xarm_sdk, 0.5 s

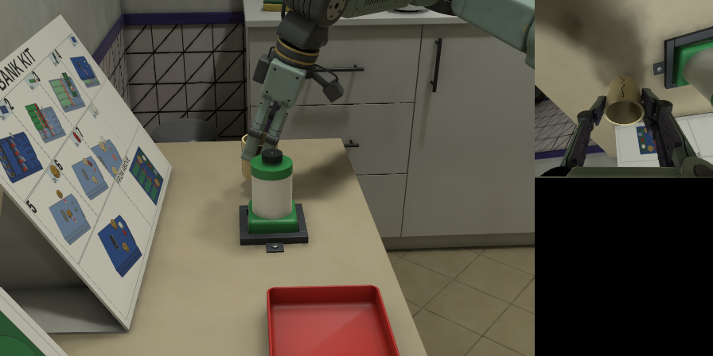R 670 -103 74, 31 -7 -95, 22 98 0, 55. Camera 659 812 474, 0 -89 -45, -100 0 -1
arm.set_servo_cartesian([669.7, -103.0, 73.5, 180.0, 18.7, 167.4])
arm.set_gripper_position(386)

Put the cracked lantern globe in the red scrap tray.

arm.set_servo_cartesian([658.5, -53.0, 175.0, 180.2, 17.4, 178.5])
arm.set_gripper_position(353)
